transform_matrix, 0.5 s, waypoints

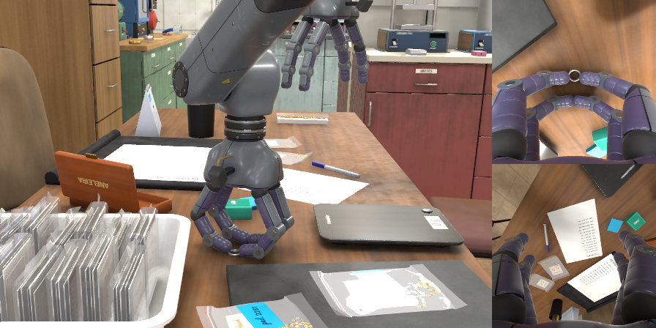R 666 114 974, 0 0 -100, 0 100 0, 151, tips 22 -87 176, 22 87 176, -22 87 176, -22 -87 176. L 541 444 746, 0 0 -100, 94 34 1, 14, tips 22 17 156, 22 -16 155, -22 -8 155, -22 8 155. Camera -62 1002 1101, 71 -66 -26, -68 -73 2
right matrix: -1.000 0.000 0.000 0.666 0.000 1.000 -0.001 0.114 0.000 -0.001 -1.000 0.974; gripper: 0.151; thumb: 0.022 -0.087 0.176; index: 0.022 0.087 0.176; middle: -0.022 0.087 0.176; ring: -0.022 -0.087 0.176
left matrix: -0.341 0.940 0.005 0.541 0.940 0.341 0.004 0.444 0.002 0.006 -1.000 0.746; gripper: 0.014; thumb: 0.022 0.017 0.156; index: 0.022 -0.016 0.155; middle: -0.022 -0.008 0.155; ring: -0.022 0.008 0.155

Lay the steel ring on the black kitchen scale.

right matrix: -1.000 0.001 0.000 0.666 0.001 1.000 -0.001 0.114 0.000 -0.001 -1.000 0.974
left matrix: -0.341 0.940 0.003 0.540 0.940 0.341 0.004 0.444 0.003 0.004 -1.000 0.755; gripper: 0.000; thumb: 0.022 0.013 0.155; index: 0.022 -0.011 0.154; middle: -0.022 -0.005 0.154; ring: -0.022 0.004 0.154
